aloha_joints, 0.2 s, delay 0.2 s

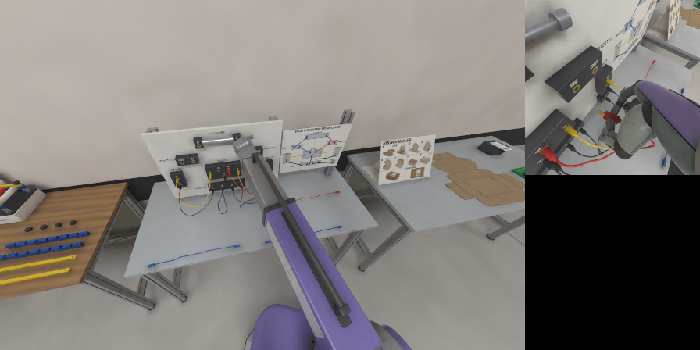R joints -36 97 184 -20 -77 103, 692 404 312, 16 48 -86, 55 -77 -32, 0, tips 20 36 104, 21 58 104, 7 32 70, -8 29 65, -17 31 57. Torso joints 696. Base. Camera 36 190 920, 70 15 -70, 21 -98 0
[-0.626, 1.691, 0.184, -0.352, -1.351, 1.798, 0.00, 0.020, 0.036, 0.104, 0.021, 0.058, 0.104, 0.007, 0.032, 0.070, -0.008, 0.029, 0.065, -0.017, 0.031, 0.057, 0.696, 0.000, 0.000, 0.000]

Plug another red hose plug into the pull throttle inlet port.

[-0.629, 1.690, 0.227, -0.391, -1.426, 1.987, 0.00, 0.021, 0.045, 0.098, 0.021, 0.050, 0.099, 0.007, 0.032, 0.070, -0.008, 0.029, 0.064, -0.016, 0.031, 0.058, 0.696, 0.000, 0.000, 0.000]
